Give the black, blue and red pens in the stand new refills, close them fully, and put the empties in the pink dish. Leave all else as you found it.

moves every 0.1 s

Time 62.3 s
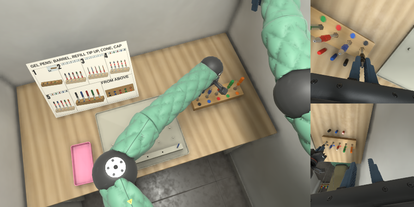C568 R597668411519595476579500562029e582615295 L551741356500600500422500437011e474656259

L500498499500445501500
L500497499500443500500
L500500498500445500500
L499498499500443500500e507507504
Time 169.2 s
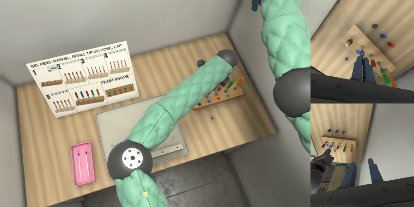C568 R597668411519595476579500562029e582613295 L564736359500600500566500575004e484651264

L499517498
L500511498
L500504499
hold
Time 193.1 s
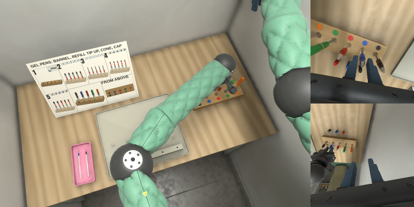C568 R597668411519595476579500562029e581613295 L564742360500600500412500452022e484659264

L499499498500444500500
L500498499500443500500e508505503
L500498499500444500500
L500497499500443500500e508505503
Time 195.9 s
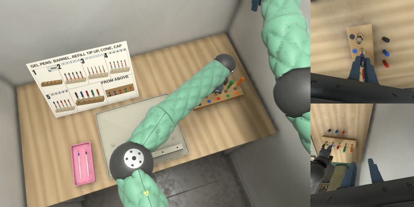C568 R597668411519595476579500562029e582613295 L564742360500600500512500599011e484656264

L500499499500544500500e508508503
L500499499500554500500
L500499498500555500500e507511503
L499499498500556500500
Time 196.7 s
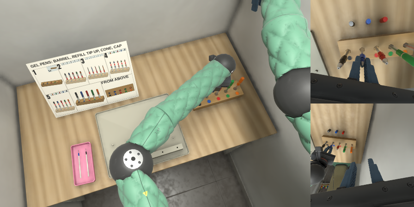C568 R597668411519595476579500562029e582613295 L564742360500600500599500483011e484657264

L500499499500557500500
L500499498500556500500e509508504
L500499499500556501500
L499499499500555501500
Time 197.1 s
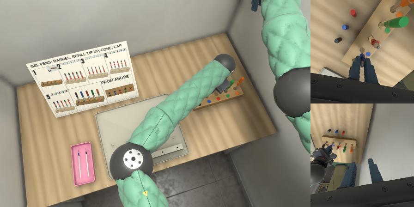C568 R597668411519595476579500562029e582613295 L564742360500600500554500416011e484658264

L499499498500557500500e507510503
L499499498500557500500
L499499499500555500500e508508503
L499499499500555500500
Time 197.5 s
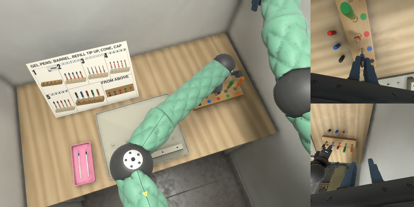C568 R597668411519595476579500562029e582613295 L564742360500600500474500403011e484659264

L499499499500556500500e508508503
L499499498500557501500
L499499499501556501500e508507503
L499499499500555500500
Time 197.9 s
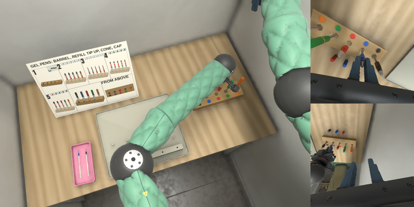C568 R597668411519595476579500562029e582613295 L564742360500600500411500455011e484659264

L499499499500555500500e508507503
L499499498500556500500
L499499498500553500500e507507503
L499499498500533500500
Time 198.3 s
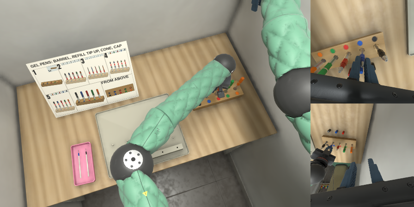C568 R597669411519595476579500562029e582613295 L564742359500600500404500529011e484659264

L500498499
hold
hold
L499498499501500500515
L499498499501501500513
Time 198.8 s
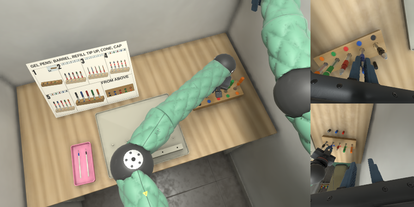C568 R597668411519595476579500562029e582613295 L564742360500600500406500533011e484659264

hold
L500498499500500500500
L500497498
L500492498
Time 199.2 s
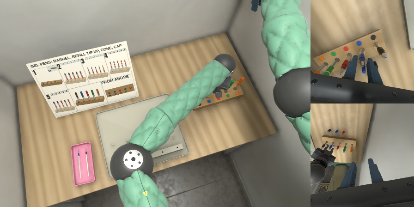C568 R597668411519595476579500562029e582613295 L564742360500600500406500533024e484659264

L499484498
L500476498
L501472499500500500505
L506474501500499500500e511494505
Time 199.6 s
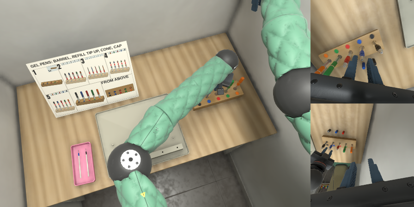C568 R597668411519595476579500562029e582613295 L564734360500600500406500533024e483655264

Re515516514 L512478502500498500500e516495507
L520485505500496500497e524500510
Re514511514 L524492507500495500500e529504512
L522503504500495500500e527512510
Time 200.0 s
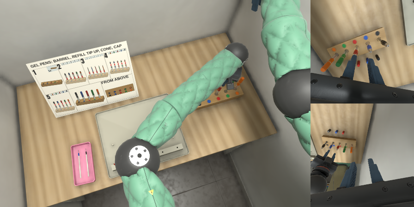C568 R597669411519595475579501562029e582615295 L571728362499600500404500529026e490652266

L515501504500496500500
L507504500
hold
L499498498501500499500
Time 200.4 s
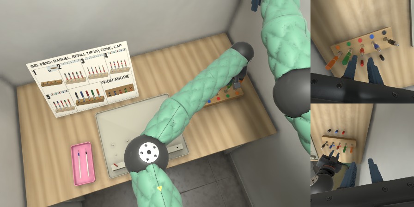C568 R597668411519595476579500562029e581614295 L576729363499600499403500525026e494653268

hold
hold
L500505499
L500513500
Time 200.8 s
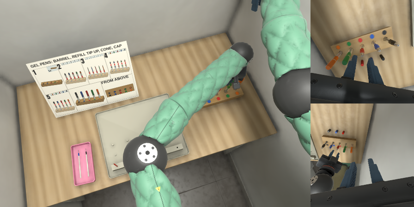C568 R597668411519595476579500562029e581614295 L576730363500600500403500525026e494654268

L500520499
L500522499
L499520498
L499515498500500500474e511513503
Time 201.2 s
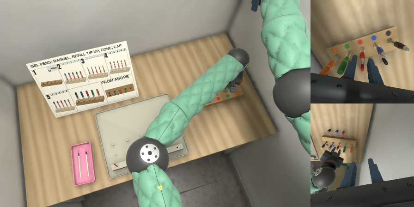C568 R597669411519595476579500562029e581614295 L576740363500600500403500525026e495660268

L499507498e510509503
hold
hold
L500498499500496500500
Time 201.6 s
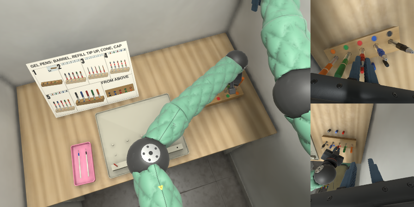C568 R597668411519595476579500562029e581614295 L576742363500600500403500525011e495660268

L500499499500477500500
L500498499500456500500e510507503
L499498498500447500500
L499498498500445500500e509506503
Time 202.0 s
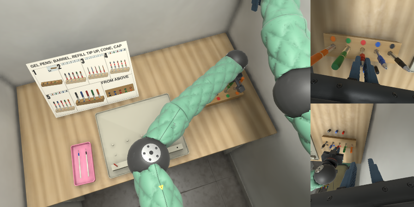C568 R597668411519595476579500562029e581613295 L576742363500600499404500472011e495660268

L500498498500444500500
L500498499500444501500e511506503
L500498499500444501500
L500498498500443500500e509504503
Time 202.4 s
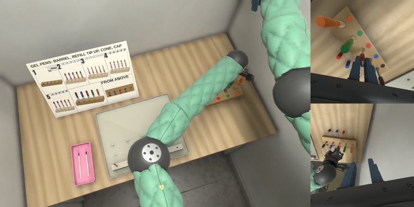C568 R597668411519595476579500562029e581613295 L576742363500600499455499410011e496660268

L499498498500443500500
L499498499500444500500
L500498499500444500500e507507501
L500498498501444500500
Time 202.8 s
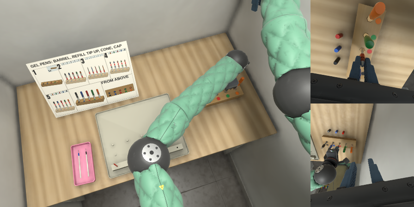C568 R597668411519595476579500562029e581614295 L576742363500600499538499407011e496659268

L500498498501445500500e507505502
L499498499500445500500
L500498499500444499500e508505502
L500499499500444500500
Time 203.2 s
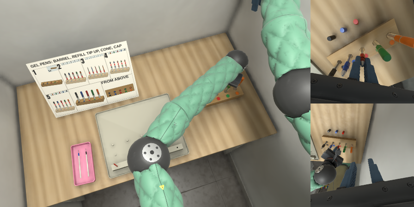C568 R597668411519595476579500562029e581614295 L576742363500600500594500465011e495658268

L499498499500444500500e508505502
L500498499501444500500
L499498499501444500500e507506502
L499498498500443500500
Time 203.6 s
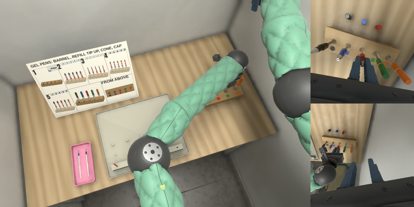C568 R597668411519595476579500562029e581614295 L576742363500600500589500545011e496657268

L499498499500443500500e508506502
L500499499501444500500
L500498499501444500500e509502503
L499498498500448500500
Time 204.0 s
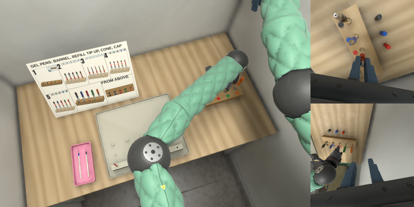C568 R597668411519595476579500562029e582614295 L576742363500600500525500597011e496656268

L499498499500468500500
L499499499501488500500
hold
hold
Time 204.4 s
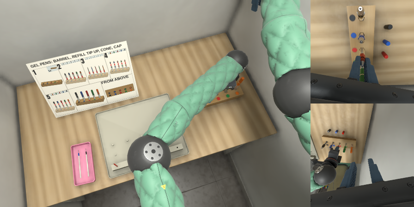C568 R597668411519595476579500562029e581614295 L576742363500600500497500600011e496656268

hold
L500498498500500500515
L500498498500500500511
hold
L499498499
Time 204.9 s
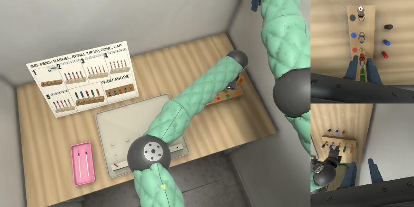C568 R597669411519595476579500562029e581614295 L576742363500600500497500600022e496656268

L499498499501504500500
L500498498500523500500
L500498498500544500500e508509502
L500498499500554500500
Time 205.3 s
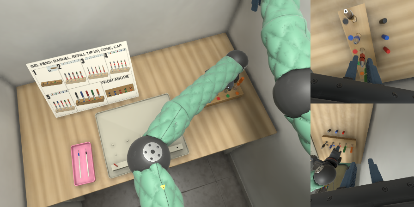C568 R597668411519595476579500562029e581614295 L576742363500600500529500596022e496656268

L500498499500556500500e509508502
L500499498500556500500
L499498498501555500500
L499499498500556500500e508510502
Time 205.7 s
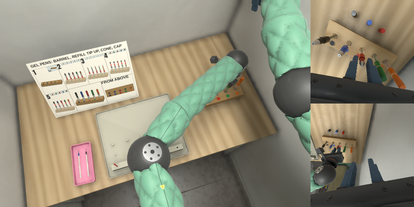C568 R597669411519595476579500562029e581613295 L576742363500600500590500543022e495657268

L499498499500557500500
L500498499500555500500
L500499498500556500500e508510502
L500498498500556500500
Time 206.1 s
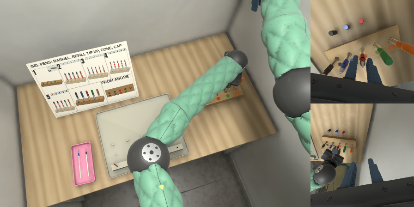C568 R597668411519595476579500562029e581613295 L576742363500600500592500461022e495658268

L500497499501555500500e507509502
L499498499500555500500
L500498498500556500500e510508503
L500498498500555500500
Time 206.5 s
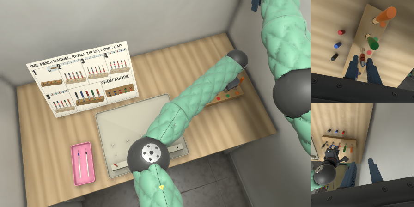C568 R597668411519595476579500562029e581614295 L576742363500600499533499406022e495659268

L500498498501556500500e507508502
L499500498500556500500
L499498499500556500500e508509502
L500497499500555500500
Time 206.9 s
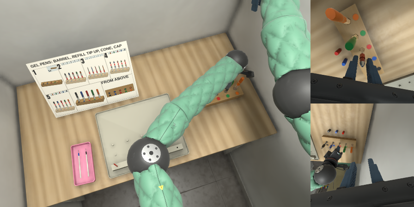C568 R597668411519595476579500562029e582614295 L576742363500600499453499412022e495660268

L500498498501556500500e509507503
L500499498500556500500
L499498499500557500500e509507502
L500499498500557500500
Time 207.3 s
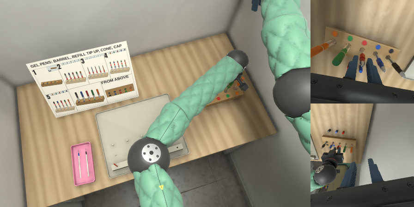C568 R597668411519595476579500562029e581613295 L576742363500600499403500475022e496660268

L499498499501553500478e508507503
L499499498500533500500
L499498498500511500500
hold
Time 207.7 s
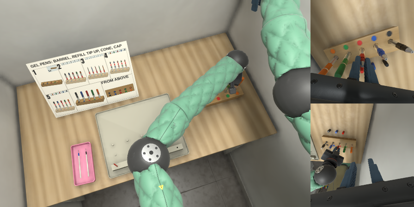C568 R597669411519595476579500562029e581613295 L576742363499600500403499525011e495660268

L500498499500496500500
L500498499500477500500
L500498498500456500500e508507502
L500498498501446499500
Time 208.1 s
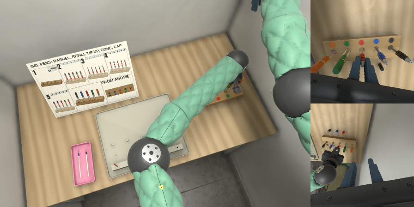C568 R597668411519595476579500562029e581614295 L576742363499600500400499492011e495660268

L500498499500445500500e509506502
L499497499500444500500
L500497499500444500500e509506502
L500498498501444500500
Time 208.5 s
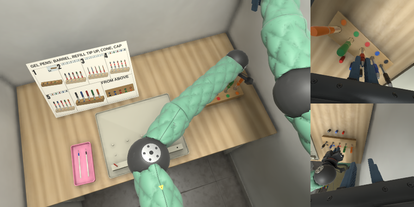C568 R597669411519595476579500562029e581613295 L576742363500600499438499421011e495659268

L500498499501443500500e509505503
L499498498500444500500
L499498499500443499500e508506503
L500498499500444500500
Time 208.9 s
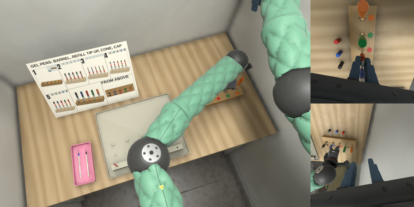C568 R597668411519595476579500562029e581614295 L576742363500600500517500401011e495659268

L500498499500444500500e508507502
L500498499501444500500
L499498498501444500500e508505503
L499498498500444500500
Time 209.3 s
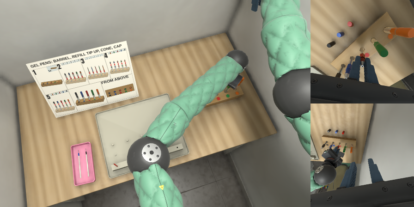C568 R597668411519595476579500562029e581614295 L576742363500600500584500446011e495658268

L500497499500444500500e509505502
L500499499500444500500
L500497499501443500500e507504502
L499498498501443500500
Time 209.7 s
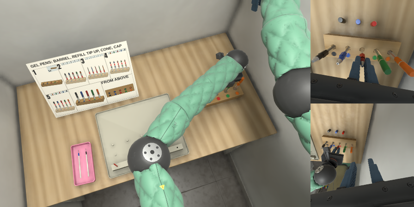C568 R597669411519595476579500562029e581614295 L576741363500600500596500526011e496657268

L499497499500444500500e509505503
L499498499500444500500
L500498499501445500500e509504503
L499498498501444500500
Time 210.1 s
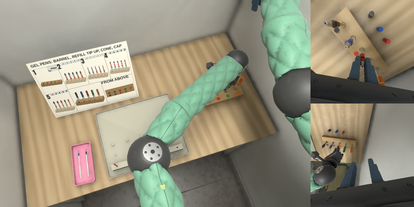C568 R597668411519595476579500562029e581614295 L576741363500600500545500589011e496656268

L499498498500448500500e509505503
L499498499500468500500
hold
L499498498500498500500
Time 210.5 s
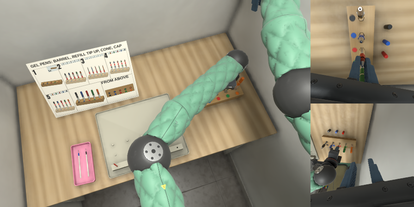C568 R597668411519595476579500562029e581614295 L576741363500600500497500600011e496655268

hold
hold
L500498499500500500514
L500498499500500500511
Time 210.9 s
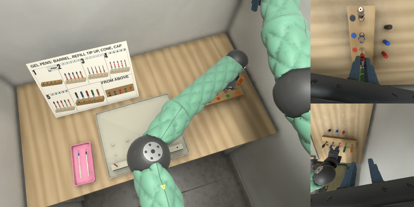C568 R597668411519595476579500562029e581614295 L576741363500600500496500600011e496655268

hold
hold
L499498498500504500500
L499498498501523500500
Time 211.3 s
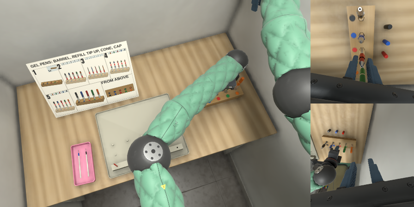C568 R597668411519595476579500562029e581614295 L576741363500600500499500600022e496656268

L500498498501544500500e508509503
L500498498500553500500
L500498499500556500500e509511503
L499499499500557500500
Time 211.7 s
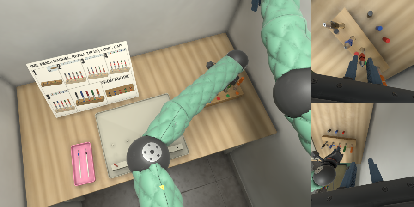C568 R597668411519595476579500562029e581614295 L576741363500600500566500575022e495656268

L500498499500556500500e510510503
L500498498500555500500
L500499498501556500500e509509503
L499500498500556500500
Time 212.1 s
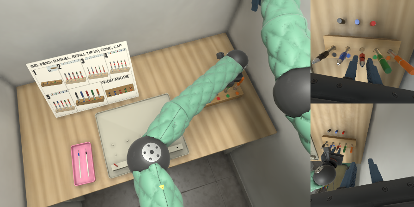C568 R597669411519595476579500562029e581613295 L576742363500600500600500502022e495658268

L499497499500556500500e509508503
L500498498500556500500
L500497499501556500500e507510502
L500498499500556500500
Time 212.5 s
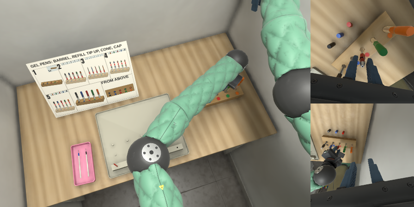C568 R597668411519595476579500562029e581614295 L576741363500600500569500428022e495658268

L500498498500556500500e510508503
L500498498500556500500
L499498498501557500500e507508502
L499500498500555500500
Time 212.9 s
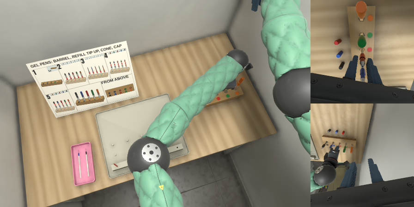C568 R597668411519595476579500562029e581614295 L576741363500600500493500400022e495659268

L499498499500556500500e507508501
L500498499500556500500
L500498498501556500500e507507502
L500498498501556500500
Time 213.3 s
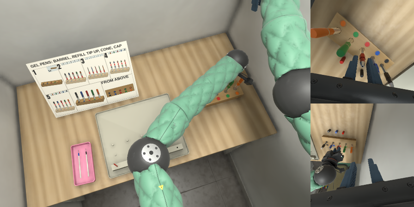C568 R597668411519595476579500562029e581614295 L576741363500600500421500438022e495659268

L499497499500556500500e509507502
L499498499500556500500
L500498499500553500478e509507502
L500500498500532500500
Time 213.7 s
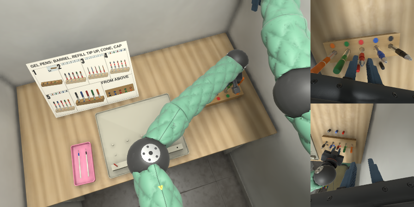C568 R597668411519595476579500562029e581613295 L576741363500600500401500516022e495660268

hold
hold
L499498498500496500500
L499498498500477500500
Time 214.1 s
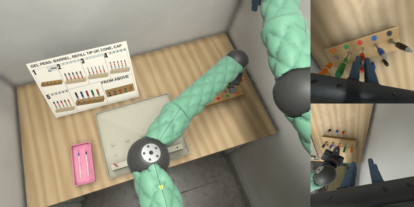C568 R597668411519595476579500562029e581613295 L576741363500600500403500523011e495660268

L500498498500456500500e507507501
L500498498500446500500
L500498499500444500500e510505503
L499498499500444500500
